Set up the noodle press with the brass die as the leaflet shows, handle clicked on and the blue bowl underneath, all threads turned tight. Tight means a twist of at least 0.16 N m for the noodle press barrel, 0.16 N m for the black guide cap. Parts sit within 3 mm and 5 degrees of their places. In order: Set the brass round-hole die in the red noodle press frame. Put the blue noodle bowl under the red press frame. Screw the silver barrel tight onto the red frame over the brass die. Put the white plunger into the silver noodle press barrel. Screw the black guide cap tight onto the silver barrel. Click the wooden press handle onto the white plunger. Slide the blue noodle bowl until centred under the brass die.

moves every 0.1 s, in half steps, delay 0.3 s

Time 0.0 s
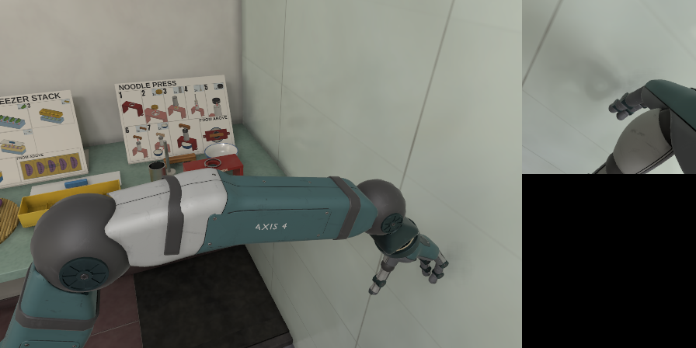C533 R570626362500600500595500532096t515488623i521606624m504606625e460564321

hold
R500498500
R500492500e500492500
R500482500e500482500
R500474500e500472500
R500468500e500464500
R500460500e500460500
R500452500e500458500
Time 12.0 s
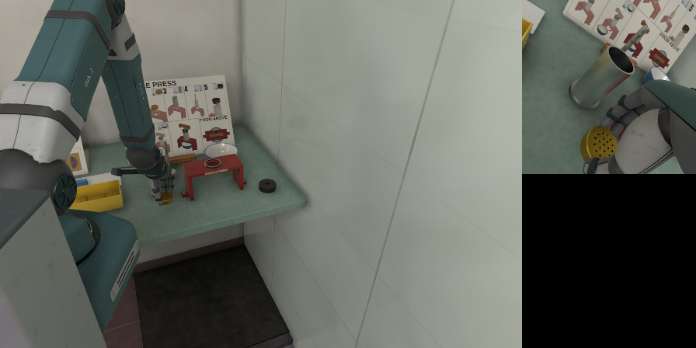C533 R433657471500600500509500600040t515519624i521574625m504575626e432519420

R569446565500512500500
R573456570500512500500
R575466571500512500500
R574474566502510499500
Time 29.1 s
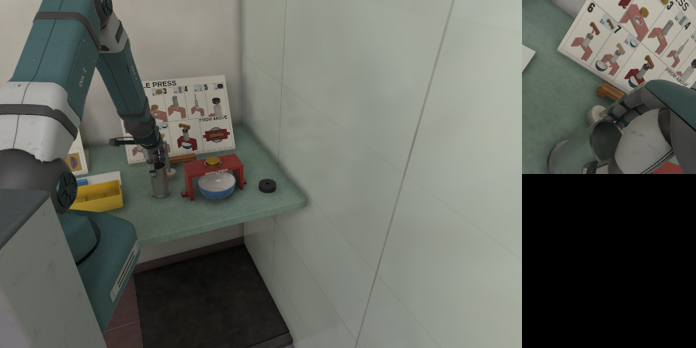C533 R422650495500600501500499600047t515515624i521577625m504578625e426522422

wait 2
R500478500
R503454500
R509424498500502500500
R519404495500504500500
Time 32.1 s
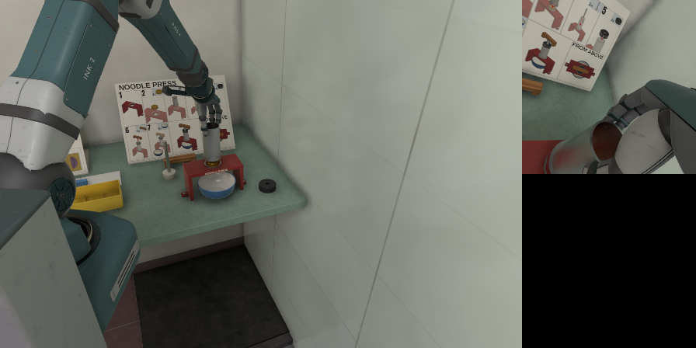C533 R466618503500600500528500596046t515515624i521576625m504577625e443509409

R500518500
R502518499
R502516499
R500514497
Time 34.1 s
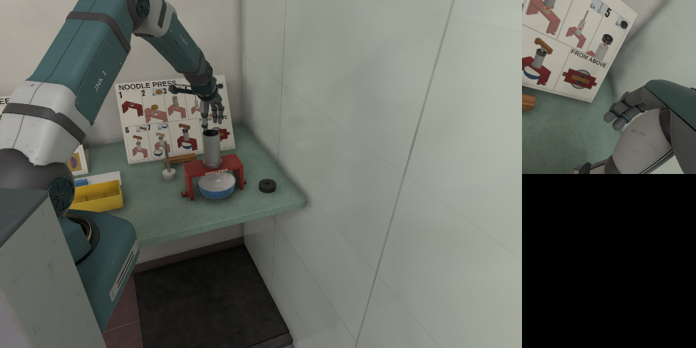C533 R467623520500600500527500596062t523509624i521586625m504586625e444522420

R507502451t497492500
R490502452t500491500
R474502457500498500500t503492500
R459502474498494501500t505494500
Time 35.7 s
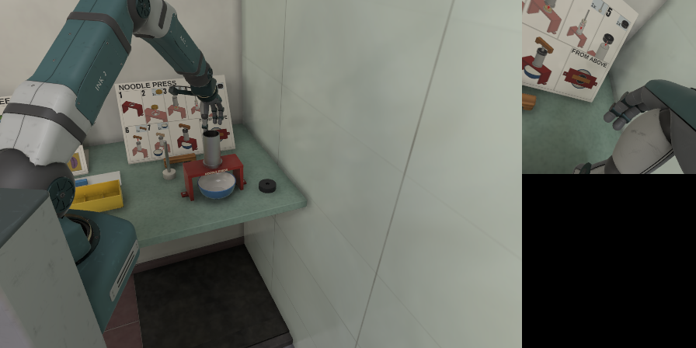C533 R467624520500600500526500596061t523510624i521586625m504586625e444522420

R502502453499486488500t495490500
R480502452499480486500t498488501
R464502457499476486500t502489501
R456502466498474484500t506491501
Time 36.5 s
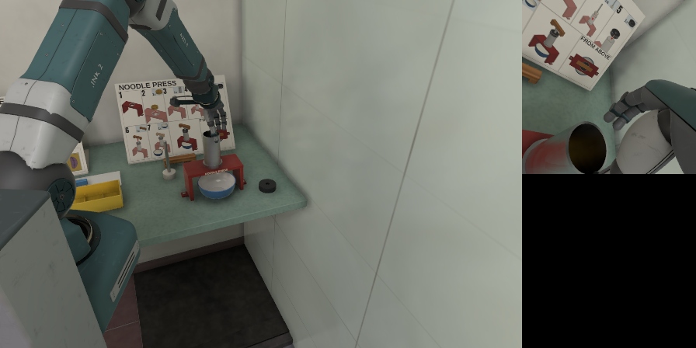C533 R470624506513599500512498599068t509503624i521586625m504586625e444514413

R493502491499478483500
R495502494499486488500
hold
hold
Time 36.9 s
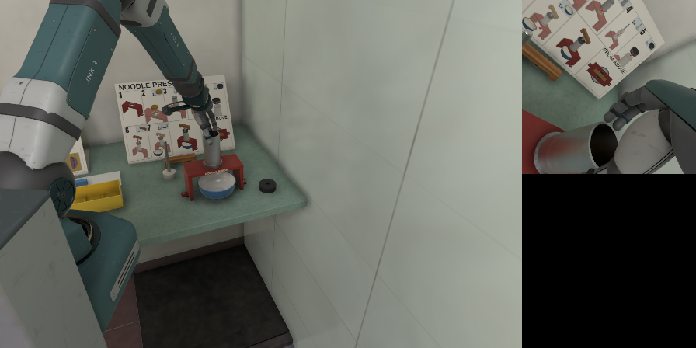C533 R466624504526596503493499600066t515505624i521586625m504586625e442512412

Rt500505500i500495500m500495500
hold
Rt500505500i500495500m500495500
Rt500504500i500495500m500495500
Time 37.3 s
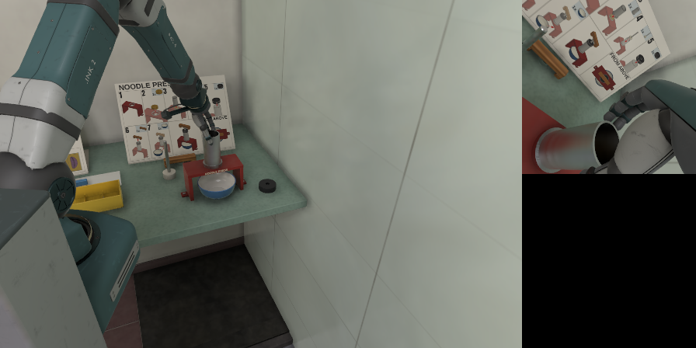C533 R466624503531595504486500599064t515507624i521586625m504586625e441512412

Rt500504500i500495500m500495500
Rt499504500i500495500m500495500
Rt499499500i499500500m500499500
Rt500507500i500496500m500499500
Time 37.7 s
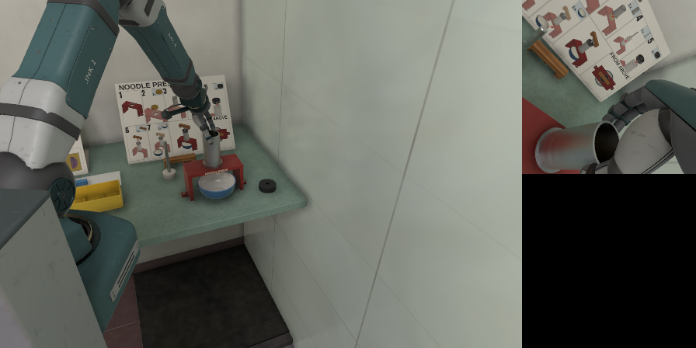C533 R466624503531595504486500599053t516512624i521580625m504580625e441512412

Rt501515498i500491499m500496499
Rt502521497i500487498m500494499
R500500500501502502500
R501498502499512508500t501520496i499485497m501492498
R504498502498522517500
R504498502499526521500t503521496
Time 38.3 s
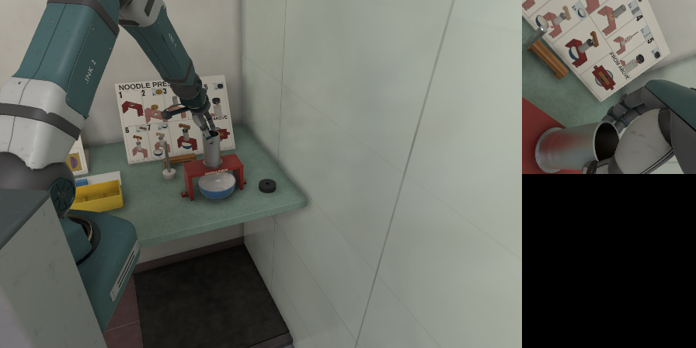C533 R466624503530595504487500599047t515515624i521577625m504577625e441512412

R506498501500528523500i499487498
R507498499502530522500
R507498499502530522500
R507498499504532522500t506521496
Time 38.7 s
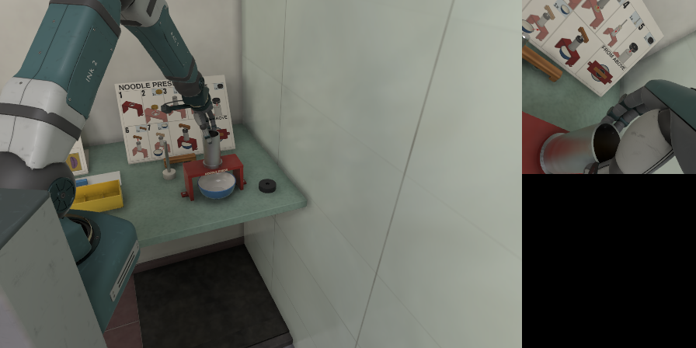C533 R465624503518598500502500600047t513515624i521576625m504577625e442512412

R509498498506532521500
R508498497506532521500
R508500497506532521500
R509500495509532521500t508520497m499491499
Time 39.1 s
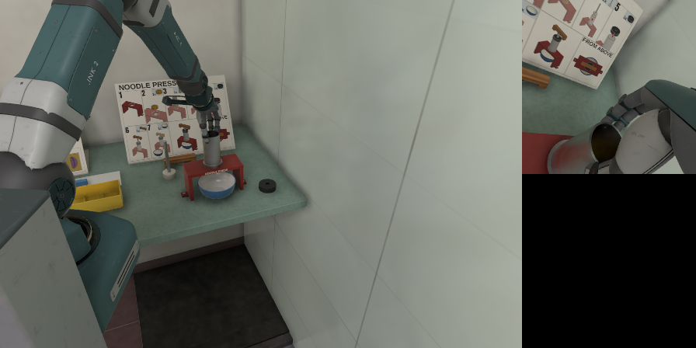C533 R466624503502600500525500597046t513515624i522576625m505577625e443512412

R509500495510530520500
R508500494512530519500
R508500494512528519500
R509500493512528519500
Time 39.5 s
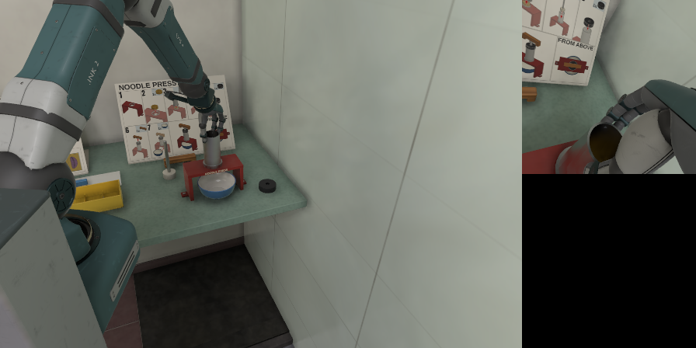C533 R466624504487599507547500588046t514516624i522576625m504578625e444512412

R510500490511526517500
R508500491507516509500
R509500493502506503500
Rt503518496m500489497
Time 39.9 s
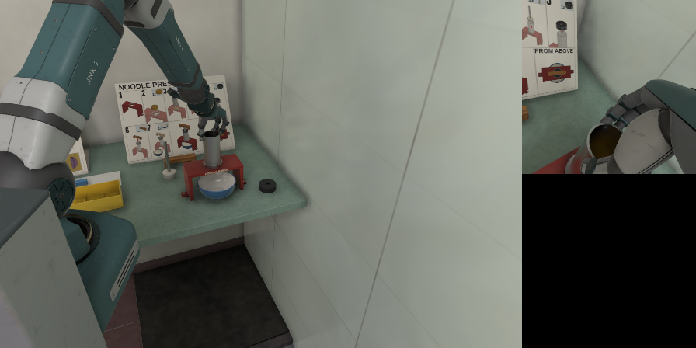C533 R465624504476595520564500577044t518517624i522575625m504579626e444511411

hold
Rt502514497i498491498m500492498
Rt501505500i499497500m500497500
R509498493t500499500i500501500m500501500
Rt500497500i500503500m500503500
R506494495t500496500i500504500m500505500
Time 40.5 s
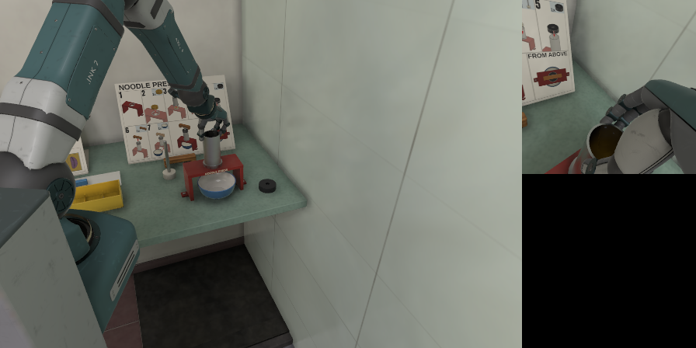C533 R465624504475594523567500574044t517517624i522575625m504579625e444511411

R503478498t498491500i499510500m500509500
R501462502499498498500t498492500m500505500
R506450511499496496500t498496500i499505500
R506446521498494494500
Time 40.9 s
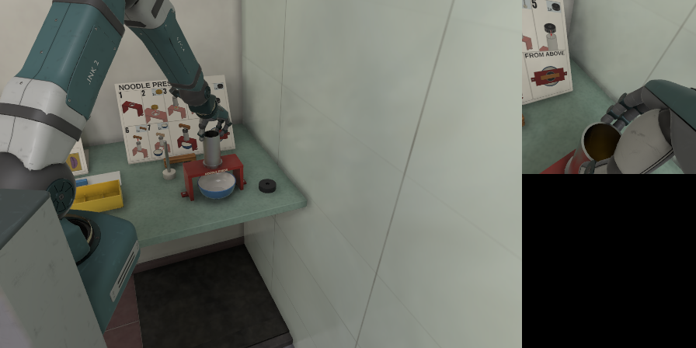C533 R467623503475594523567500574053t518513624i523580626m504583626e445511410

R494454522496492495500
R479462522498488494500
R456478524497482492500
R437496529495476491500
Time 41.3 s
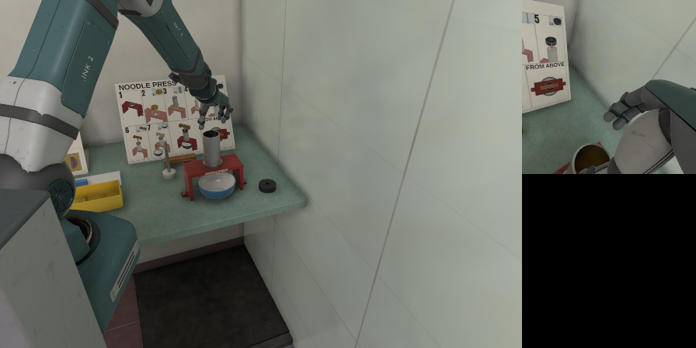C533 R467613506476595521565499576064t516507625i522587626m504587626e444507407

R426516532494472489500
R425530531493468488500
R430540527493468485500
R433544527495468487500
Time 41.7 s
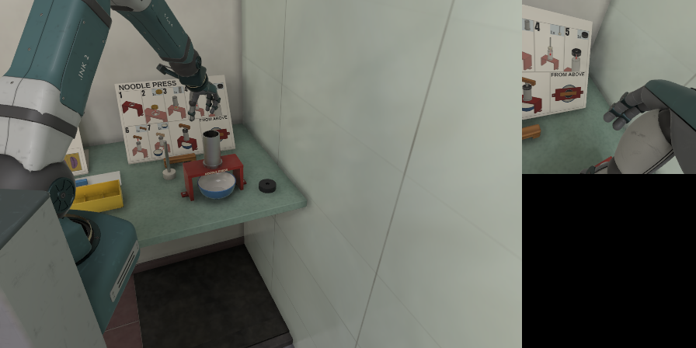C533 R457609511480597515552498585064t516507625i522586626m504587626e440507407

R434546526496468485500
R436550525496468485500
R433554522496468485500
R432552517496470488500
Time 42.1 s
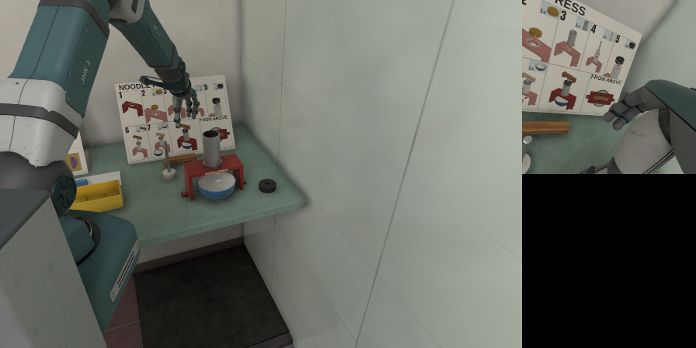C533 R442618517488599505529498596064t516507625i522586626m504587626e435513415

R439540510498478491500
R453524501499484496500
R473510498500492497500
hold
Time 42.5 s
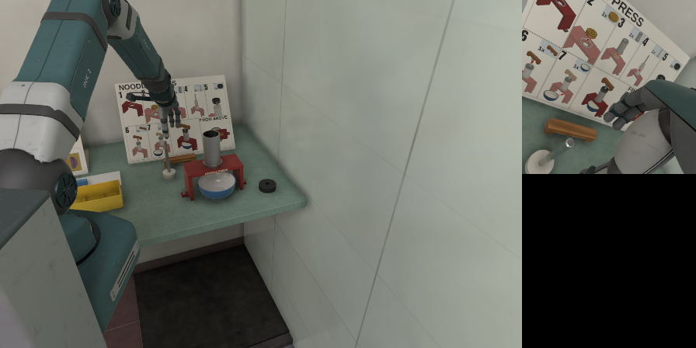C533 R429630521498600500507500600064t516507625i522586626m504587626e430522422

R499500498500500500500
R500500500
R500502500t500506500i500496500m500494500
R499508498t500512500i500490500m500488500
R496516498503500500500t500512500i500490500m500488500
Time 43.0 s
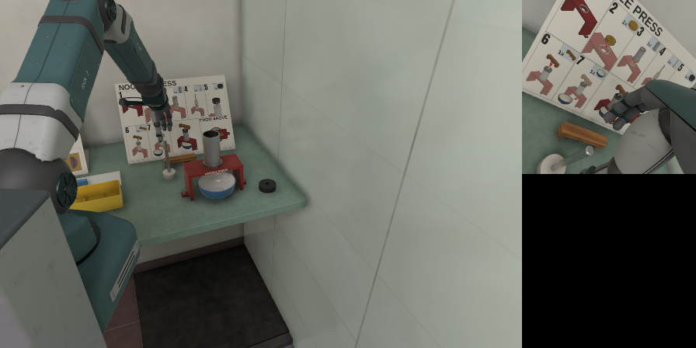C533 R424632521500600500501500600064t516507625i522586626m504587626e427524424

R497530500500500500500t500511500i500489500m500487500
R501542502t500510500i500488500m500494500
R502538503t500504500i500493500m500494500
R502528499t499503500i500495500
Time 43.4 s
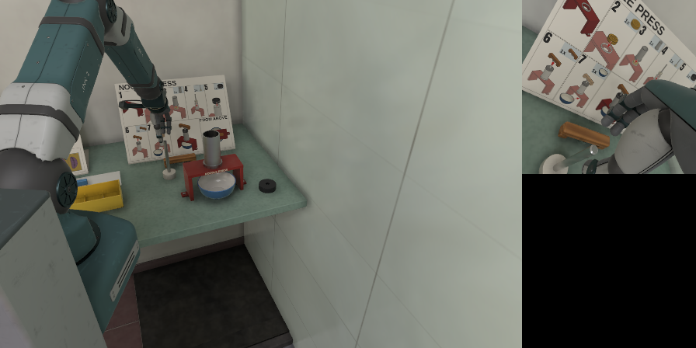C533 R423635521500600501501499600043t516518625i522577626m504575626e427525424

R500514497t500503499i499495499m500497499
Rt501513497i499490497m501495498
Rt500502500i500500499m500499500
hold
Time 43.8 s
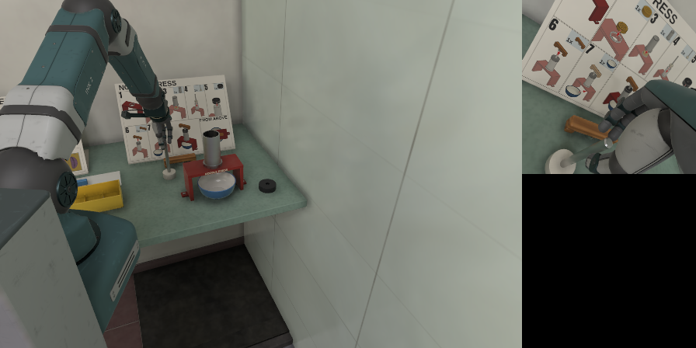C533 R424642521500600500501500600028t515525625i521568626m504568626e427530427

Rt499495501i500505501
Ri500502501m500501500
hold
R498498501
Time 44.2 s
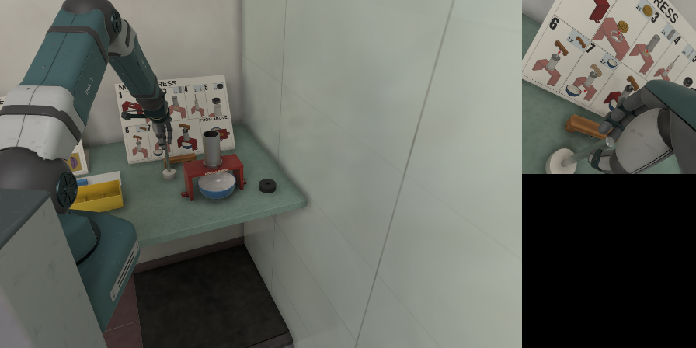C533 R424642521500600500501500600022t515529624i521566625m504566625e427530427

hold
R500500500
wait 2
Rt500505500i500495500m500495500
hold
Ri500494500m500495500
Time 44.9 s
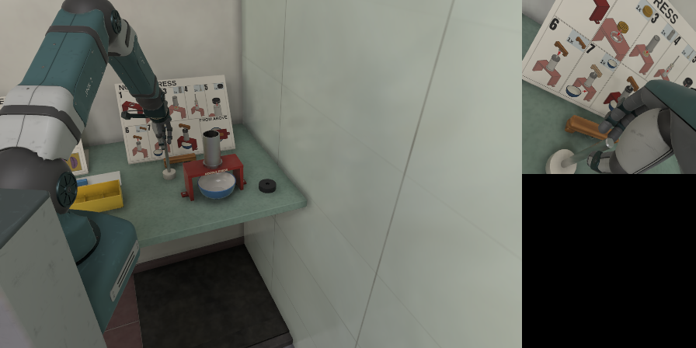C533 R424642521500600500501500600025t515527624i521567625m504567625e427530427

Rt500504500i500494500m500495500
Rt500504500i500494500m500495500
Ri500494500m500495500
Rt500504500i500494500m500495500
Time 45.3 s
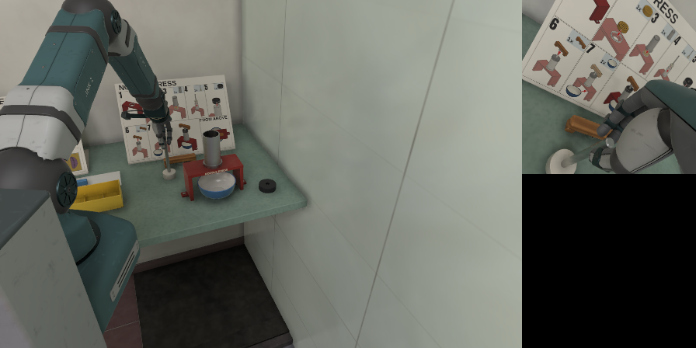C533 R424642521500600500501500600015t515532624i521561626m504562625e427530427

Rt500504500i500494500m500495500
Rt500499500i500497500m500494500
Rt500505498i500496498m500498499
Rt501511496i499493496m501498497
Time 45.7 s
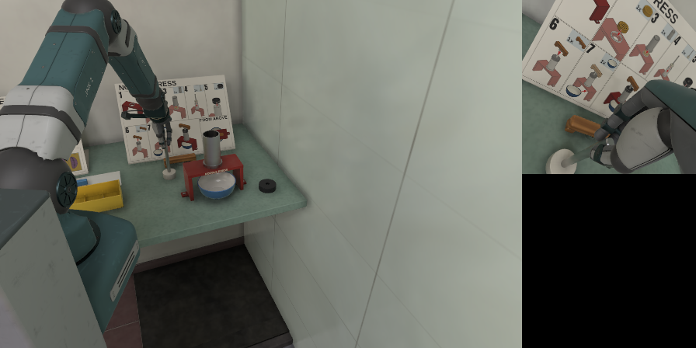C533 R424642521500600500501500600006t515535625i521555626m504556626e427530427

Rt501516495
Rt501514496m500497498
Rt501513496i499493497m500494498
Rm500492498
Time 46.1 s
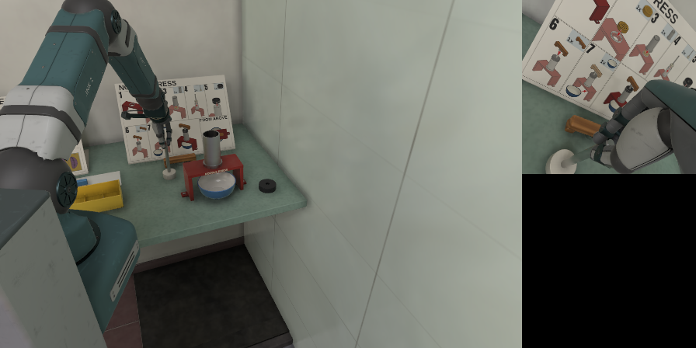C533 R424642521500600500501500600003t515535624i521551626m504555625e427530427

Rm501492497
hold
R500490500t501513496i500492497
R500476500
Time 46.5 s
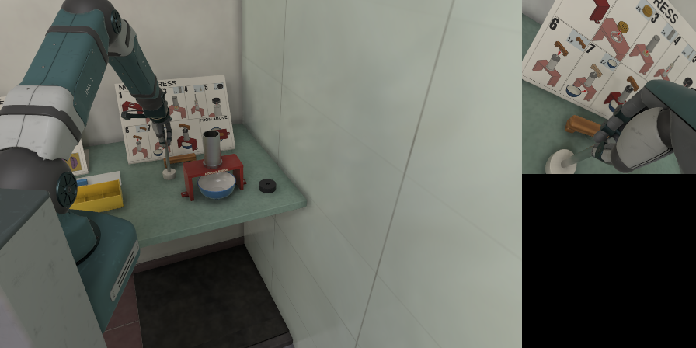C533 R424642521500600500501500600001t515537624i521551625m504556626e427530427

R503454498t501514495
R508430494
R514412492500502500500
R520404487498504501500
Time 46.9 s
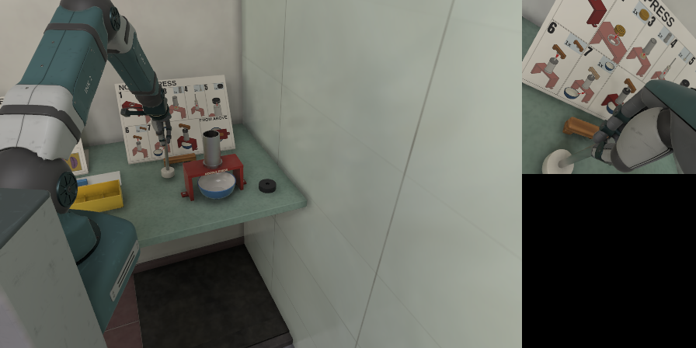C533 R424639521500600500501500600001t515537624i522550625m504556626e427529426

R526400485498504501500i499495498m500491496
R535402483500506500500
R542406482500506500500
R548410480499508498500
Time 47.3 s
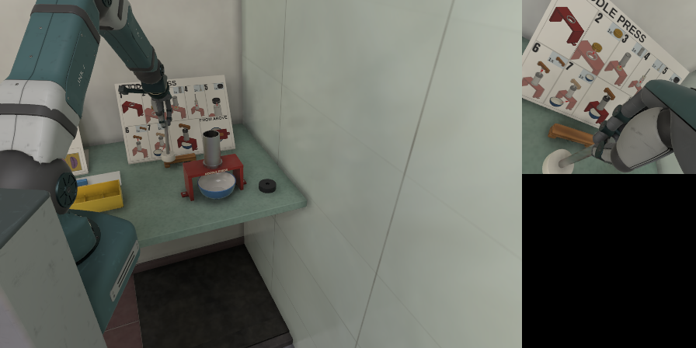C533 R427619519500600500503500600000t515538624i522549624m504556626e428518419

R556416477497510500500
R562420475498512501500
R567426473500512500500
R576434471500514500500
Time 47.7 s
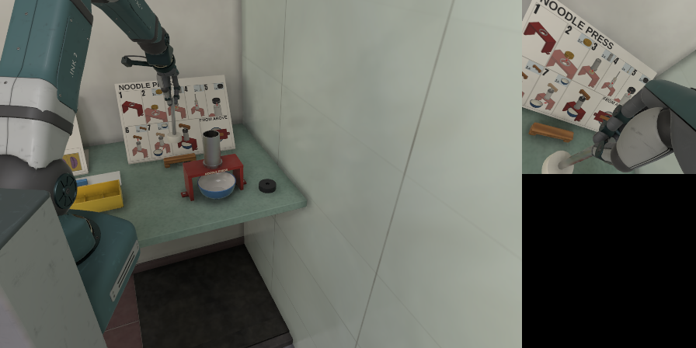C533 R436599515500600500509500600000t515538624i521549624m503556626e430507409

R581448470500514500500
R583464470499514498500m502491495
R573486473499512498500
R554508481500510500500
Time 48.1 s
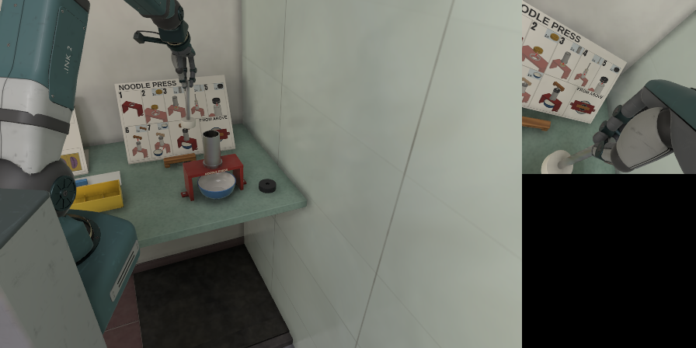C533 R452584509500600500519500598000t515538624i521549624m503556626e434500399

R531524488500506500500
R515532496
R506528498
hold
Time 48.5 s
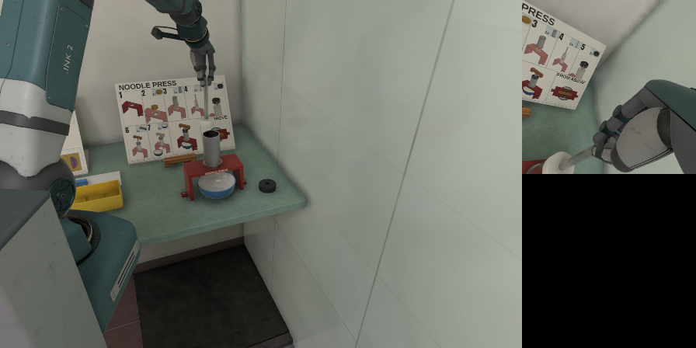C533 R465583504500600500527500596000t515538624i521549624m504556626e438498395

Ri499496499
R500498500
hold
R501500502
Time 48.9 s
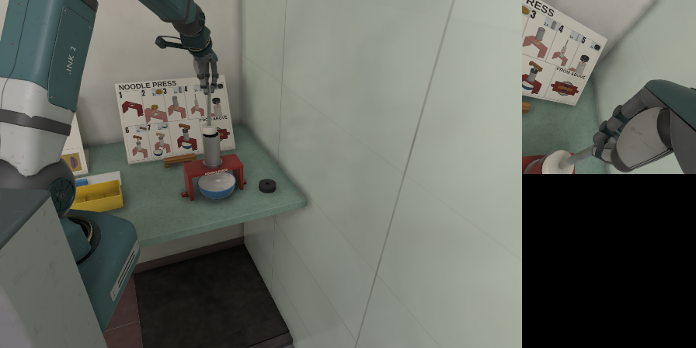C533 R466587503500600500528500596000t515538624i521549624m504556626e439499397

R505502504500502500500
R506506505
R504510505
R501512502
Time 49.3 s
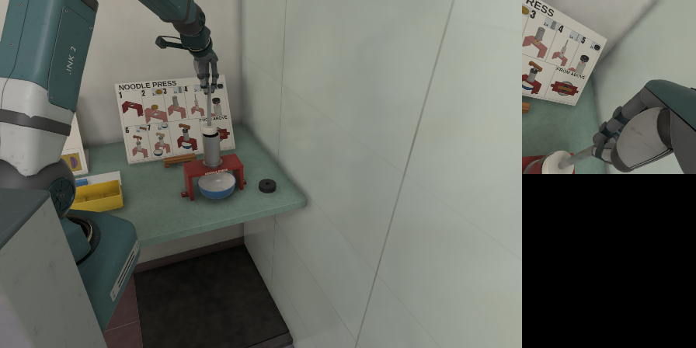C533 R466587504500600500528500596000t515538624i521549625m504556626e439499397

R500512500
R499508498
hold
hold
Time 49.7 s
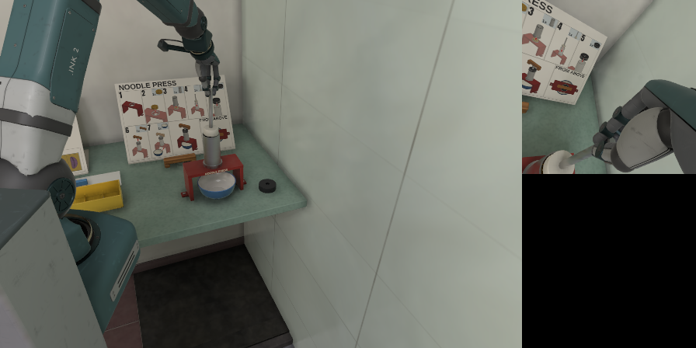C533 R467590504500600500528500596000t515538624i521549625m504556626e440500399

hold
R499514498
R498534497
R496550495500500500500
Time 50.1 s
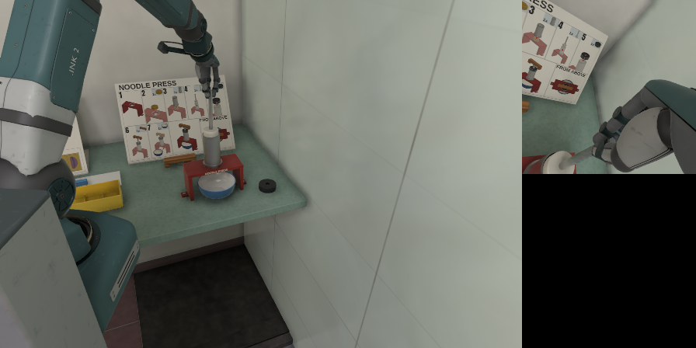C533 R467591504500600500528500596000t515538624i521549625m504556626e440500399

R495558494
R495560496
R497562500
R500552500t501512496i500497499m500490495
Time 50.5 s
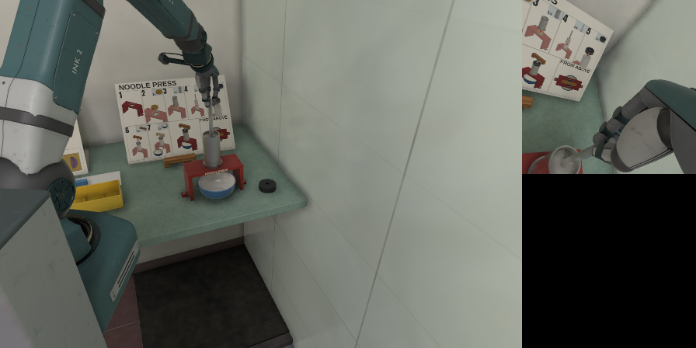C533 R466599504500600500528500596000t515538624i521549625m504556626e440502401

R499540498
R499520498m501489494
R499506498
hold
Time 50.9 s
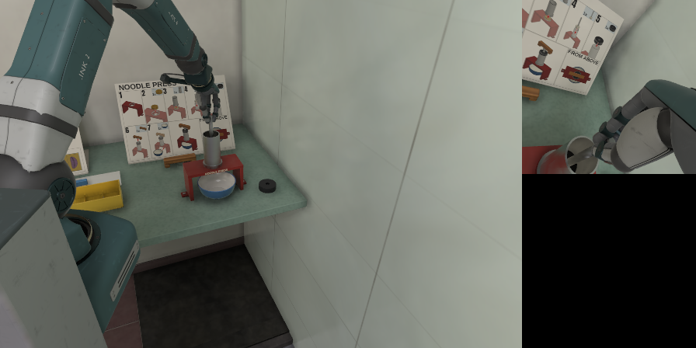C533 R466611504500600500528500596000t516538624i521549625m503556626e441506406

hold
Rt500509497i499498499m500492496
R500498500t500503499i500499500m500497499
Rt500499500i500501500m500501500
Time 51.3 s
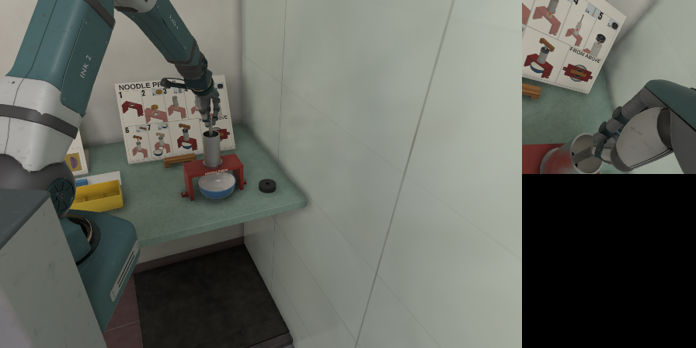C533 R466613503500600500528500596000t516538624i522549625m504556625e442507407

R501496502t500497500i500503500m501503500
R503484500t500495500i500508501m501505499
R504476499t500483500i501525500m500514499
R518484496500502500500t500472500i500536499m500522500
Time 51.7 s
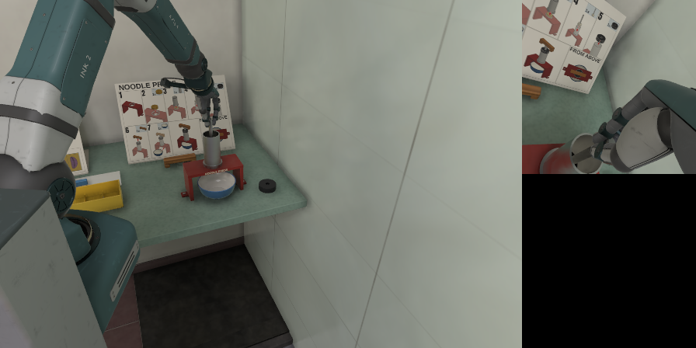C533 R466613503500600500528500596002t516536624i522549625m504557626e442507407

R533504494500506500500t499473500i500531499m500524501
R555532493500510500500t499483500i499521499m500519500
R569554491500512500500
R577566491500512500500
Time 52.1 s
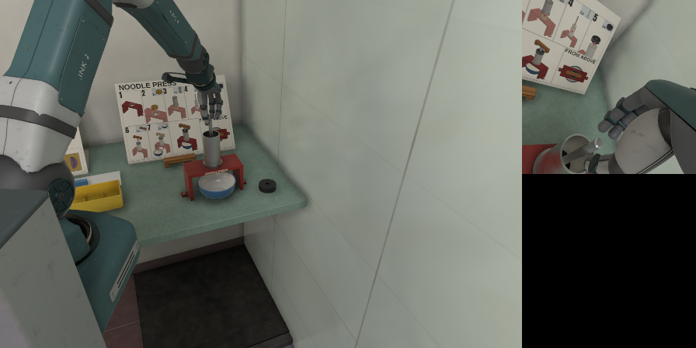C533 R468610503500600500530500596044t516516625i522575626m504575625e442506406

R577572491500514500500
R577574491500514500500
R577576491500512500500
R575576492502512499500
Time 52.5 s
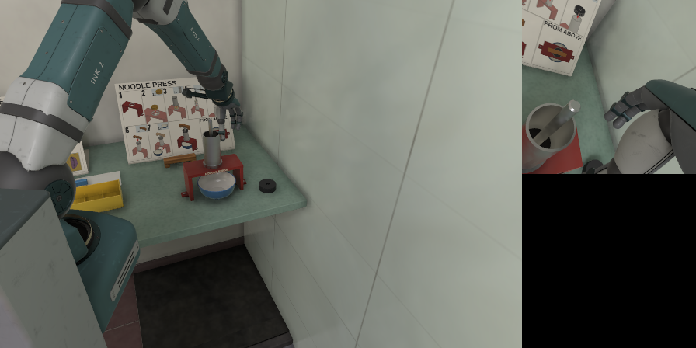C533 R483622501500600500538500592070t515504625i521589625m504589625e449512410

R573578493502512499500
R572578495500510500500
R568572496500510500500
R555558495502508499500
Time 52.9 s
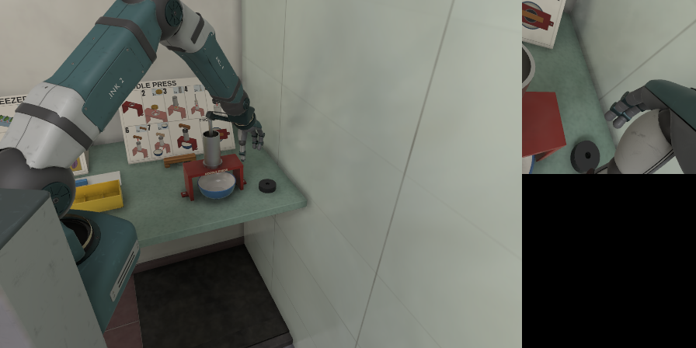C533 R499639500499600500547500588070t515504625i521589625m504589625e458523415

R536540497502504499500
R519520498
hold
hold
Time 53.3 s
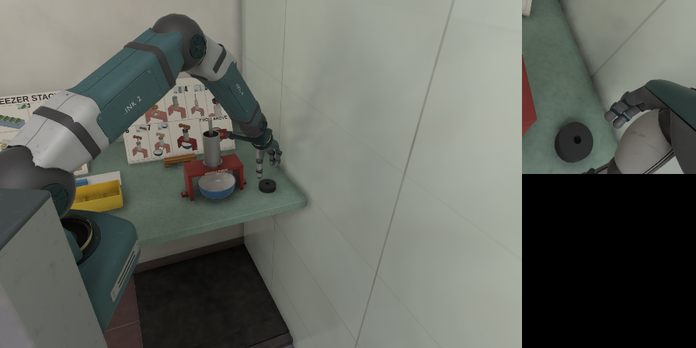C533 R512653499499600500553501585070t515504625i521589625m504589625e467537419

R502498499500500500500
hold
R500502503
R495512516500498500500
R491526530500496500500
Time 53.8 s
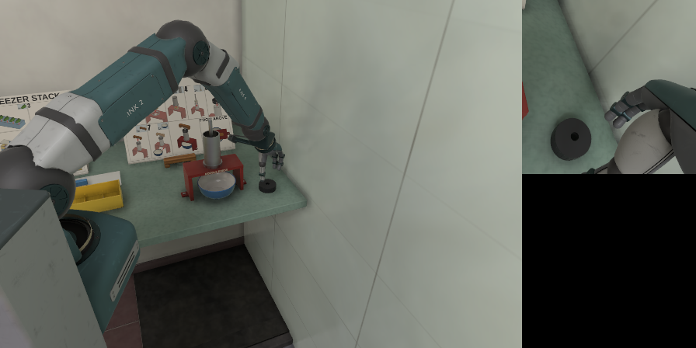C533 R513655499500600500553500585070t515504625i521589625m504589625e468540419

R490550533500496500500
R494568525
R497564512502498499500
R498546504
